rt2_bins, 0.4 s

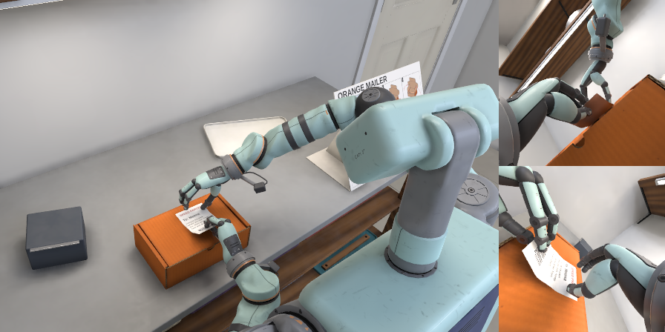R 547 10 898, 10 36 -93, 25 90 37, 35, tips 13 16 104, 18 64 105, 3 64 105. L 465 18 902, 88 -1 -47, -47 1 -88, 0, tips 14 -35 104, 21 -43 105, 3 -43 105. Base. Camera -92 443 1669, 57 -53 -63, -61 -78 10

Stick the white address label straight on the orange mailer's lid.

0 128 128 128 128 128 128 133 128 127 128 128 128 128 128 128 128 128 128 128 128 128 128 251 127 135 130 129 122 130 128 122 129 128 128 128
